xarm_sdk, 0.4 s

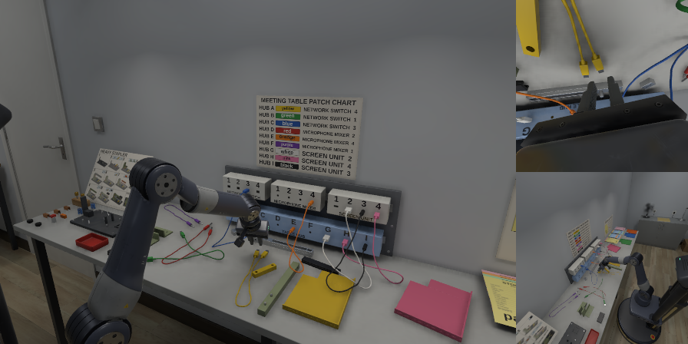R 624 -112 59, 52 13 -85, -25 97 -1, 23. Base. Camera -266 -575 640, 85 43 -29, 45 -89 -1
arm.set_servo_cartesian([624.3, -112.1, 59.1, -179.5, 32.1, -165.2])
arm.set_gripper_position(178)
base.move(0.0, 0.0, 0.0)

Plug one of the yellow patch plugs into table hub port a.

arm.set_servo_cartesian([641.7, -105.5, 21.9, -179.4, 32.5, -164.6])
arm.set_gripper_position(174)
base.move(0.1, 0.1, 0.0)
